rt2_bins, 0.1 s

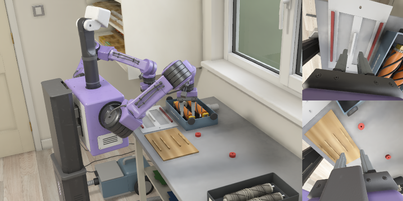R 470 -82 158, 0 0 -100, 87 -48 0, 42. L 432 250 98, 0 0 -100, 99 -12 0, 30. Base. Camera -384 -1545 964, 38 84 -40, 90 -44 -6

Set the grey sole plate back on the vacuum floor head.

0 128 128 128 128 128 128 141 128 128 116 128 128 127 173 128 128 128
